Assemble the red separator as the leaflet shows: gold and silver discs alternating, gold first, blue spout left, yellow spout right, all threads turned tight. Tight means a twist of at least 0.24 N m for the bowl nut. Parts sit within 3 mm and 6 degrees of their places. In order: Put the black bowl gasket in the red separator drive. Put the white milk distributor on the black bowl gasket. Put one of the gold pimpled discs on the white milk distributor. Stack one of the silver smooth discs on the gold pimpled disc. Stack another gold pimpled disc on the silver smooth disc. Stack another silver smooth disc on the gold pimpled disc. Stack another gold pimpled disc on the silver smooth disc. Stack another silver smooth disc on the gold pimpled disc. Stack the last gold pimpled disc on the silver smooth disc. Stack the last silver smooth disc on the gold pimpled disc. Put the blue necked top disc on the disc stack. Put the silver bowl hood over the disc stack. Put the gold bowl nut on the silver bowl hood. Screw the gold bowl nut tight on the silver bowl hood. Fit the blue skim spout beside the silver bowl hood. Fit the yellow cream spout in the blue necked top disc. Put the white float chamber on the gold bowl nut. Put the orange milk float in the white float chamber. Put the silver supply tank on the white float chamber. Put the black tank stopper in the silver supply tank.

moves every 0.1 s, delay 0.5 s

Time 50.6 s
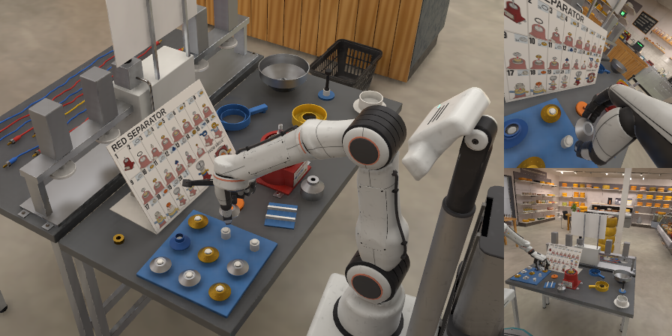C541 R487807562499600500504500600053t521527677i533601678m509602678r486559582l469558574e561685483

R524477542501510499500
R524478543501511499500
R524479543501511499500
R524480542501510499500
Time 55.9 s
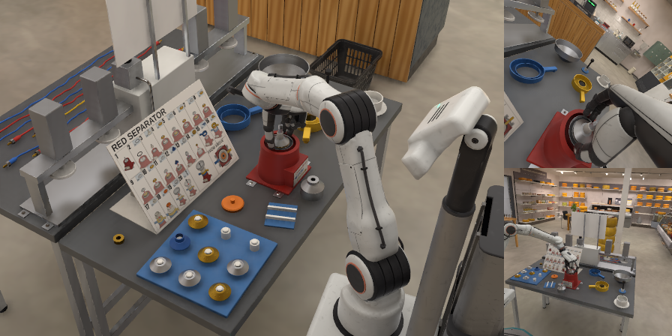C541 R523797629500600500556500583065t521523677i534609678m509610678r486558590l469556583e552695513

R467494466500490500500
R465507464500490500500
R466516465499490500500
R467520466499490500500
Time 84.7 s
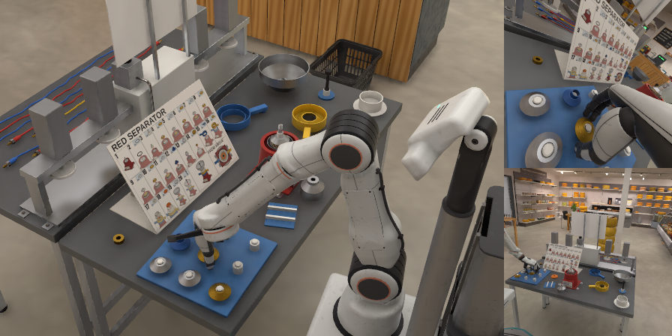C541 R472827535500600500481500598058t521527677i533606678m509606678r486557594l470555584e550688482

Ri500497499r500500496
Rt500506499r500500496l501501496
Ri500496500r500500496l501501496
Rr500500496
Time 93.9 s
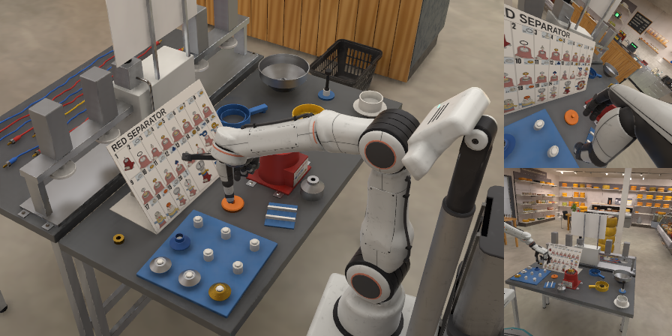C541 R487792562501600502504498600064t521524676i534609678m509610678r486557594l470555585e568684479

R477521457498490501500
R477523458498490501500
R477525458498489501500
R480524463498491501500
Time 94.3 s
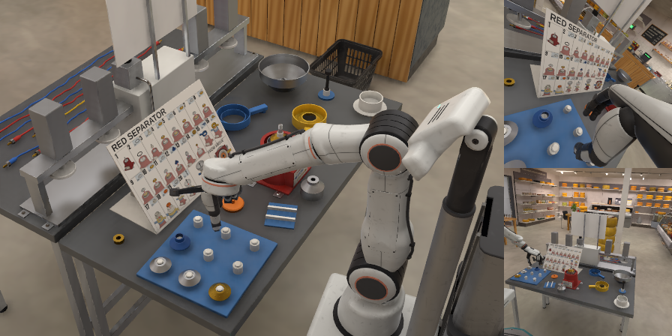C541 R476800543501600502488498599064t521524676i534609678m509610678r486557594l470555585e568684478

R485521471499493500500
R491515482499495500500
R497507493
hold
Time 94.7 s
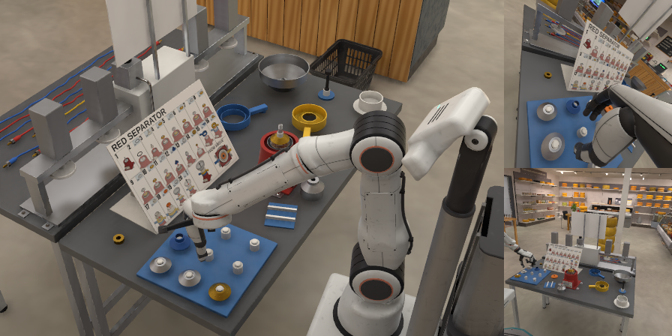C541 R466810524500600501473499596064t521524676i534609678m509610678r486557594l470555585e562685478

hold
hold
hold
hold
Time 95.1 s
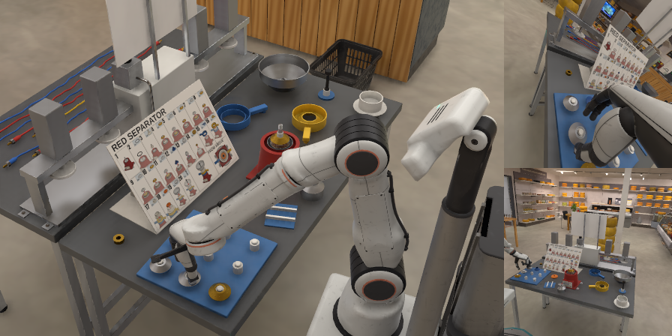C541 R460817513501600501464499593064t521524676i534609678m509610678r486557594l470555585e554686477

hold
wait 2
R501500501
hold
R501500501
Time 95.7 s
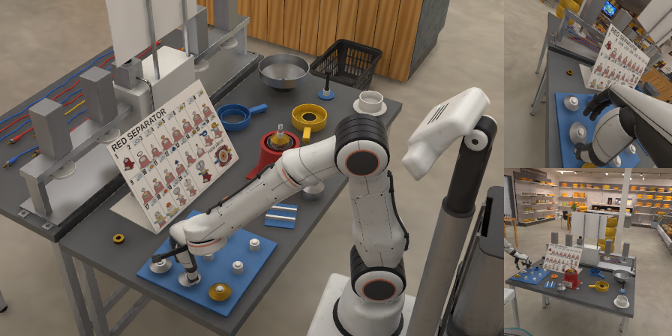C541 R460818513500600500464500593064t521524676i534609678m509610678r486557594l470555585e554686477

hold
hold
R501511501
R501523501
R501523501
R501515500500500501500
R501507500
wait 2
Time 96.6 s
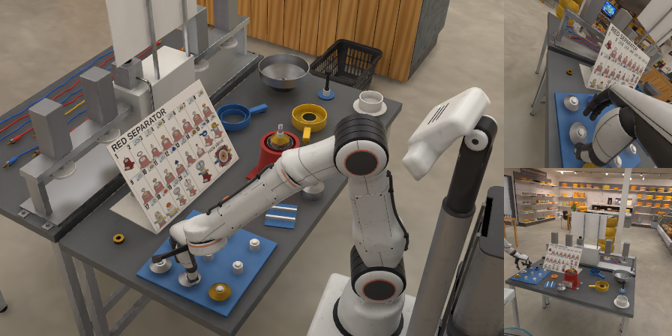C541 R461819514500600500464500593064t521524676i534609678m509610678r486557594l470555585e553687477

Rt500503500i500497500m500497500
Rt500505500i500494500m500495500
Rm500495500
Rt500504500i500494500m500495500
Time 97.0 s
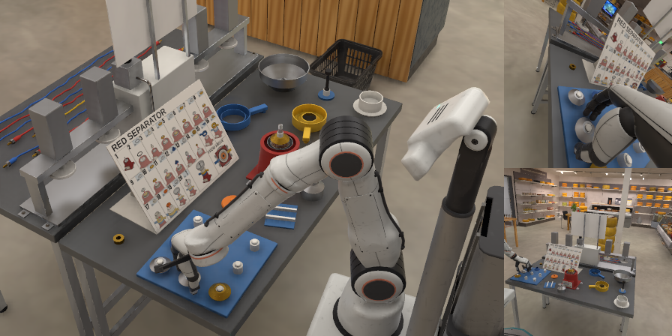C541 R461827514500600500464500593064t521524676i534609678m509610678r486557594l470555585e547688478

Rt500499500i500494500m500495500
Rt500501500i500499500m500499500
Rt500505499i500499499m500499499r500500498l500501498
Rt501508499r500500496l501500496
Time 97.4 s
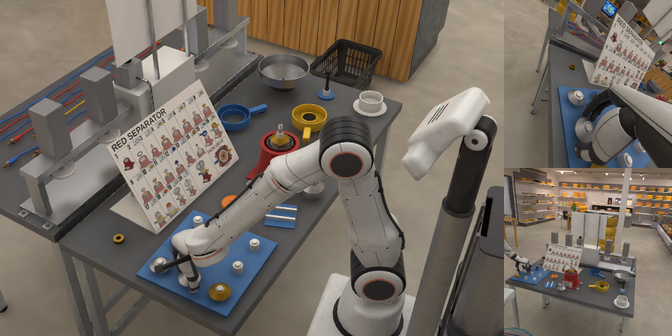C541 R461827514500600500464500593057t521527677i534605678m509606678r486557594l470555585e547688478

Rt501508499i499497499m500497499r500500496l501501496
Rr500500496l501501496
Ri499496500r500500496l501501496
Rr500501496
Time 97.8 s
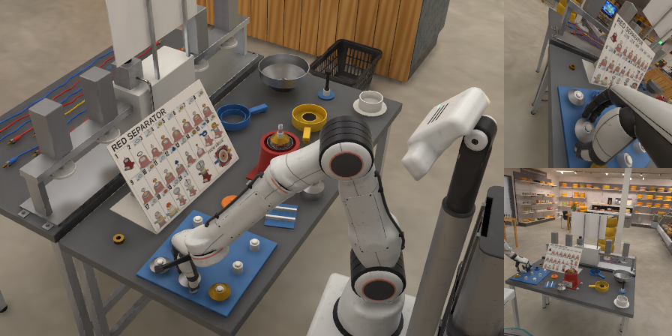C541 R461827514500600500464500593055t521526677i534602678m509603678r486557594l470555585e547688478

Rr500501496l500501497
R501498500t500506499r500501496l500501497
R501489501
R502478504500501500500r500501497l500501498
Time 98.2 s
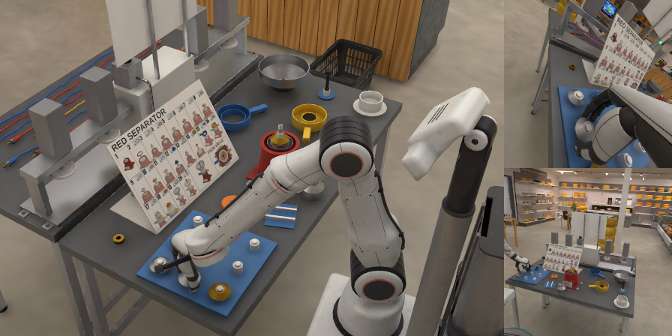C541 R461827514500600500464500593053t522528676i534602678m509604678r486557589l470556580e547688478

R508470514500503500500
R514468524500506500500r499502498
R519470533500508500500
R521473538500509499500
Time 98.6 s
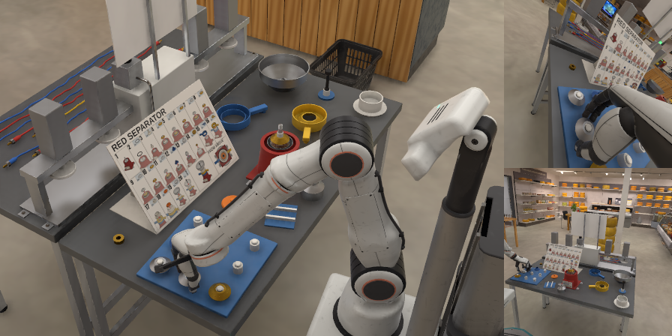C541 R461826514500600500464500593053t522528676i534602678m509604678r486558584l469558576e547688478

R523477541500510499500
R523478542500510500500
R524479542501510500500
R524481542501511499500
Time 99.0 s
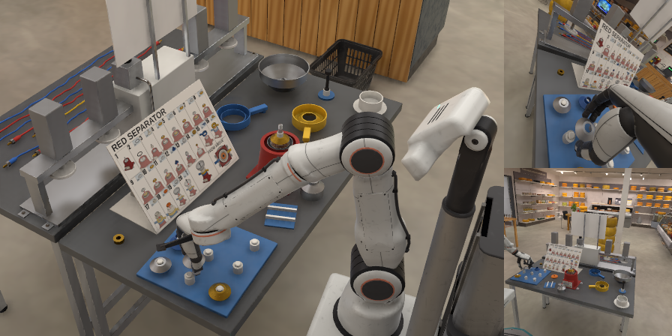C541 R465814521499600500470500595053t522528676i534602678m509604678r486559582l469559574e557686478

R523482543501511499500
R523483543501510499500
R524483543501510499500
R524483542501511499500
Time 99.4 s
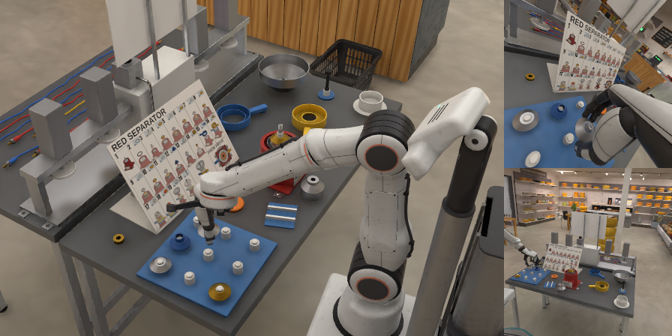C541 R474804539499600499484501599053t521528676i534602678m509604678r485560581l469559574e566685478

R524483543502511499500
R524484543502511499500
R524484544501511499500
R524484544501511499500
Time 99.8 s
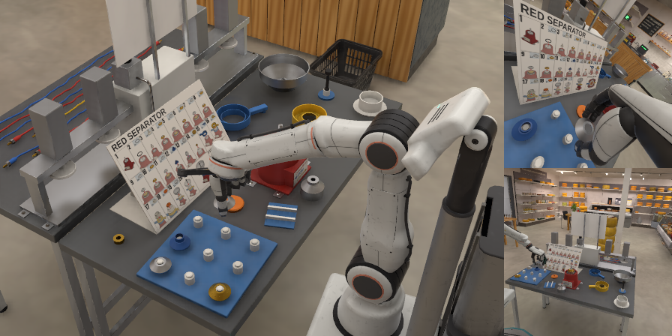C541 R484796557499600499499501600053t521528676i534602678m509604678r485560581l469559574e568684478

R524485543502510499500
R525485543502510499500
R524485543501511499500
R524486543501511499500
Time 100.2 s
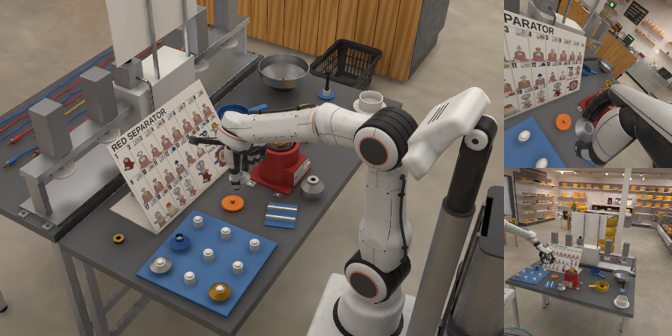C541 R494789576499600499516501599053t521528676i534602678m509604678r485560581l469559574e567685481

R524488543502511499500
R524490544502511499500
R524495544501511500500
R524501543501510500500
